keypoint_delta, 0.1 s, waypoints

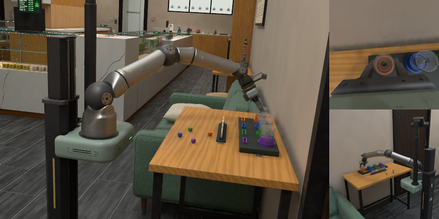R 499 401 1660, 56 82 -11, -19 0 -98, 55. Base. Camera 488, 1 25 97, 100 -6 0

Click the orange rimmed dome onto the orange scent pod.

R500501500504500516496501483 B500500500
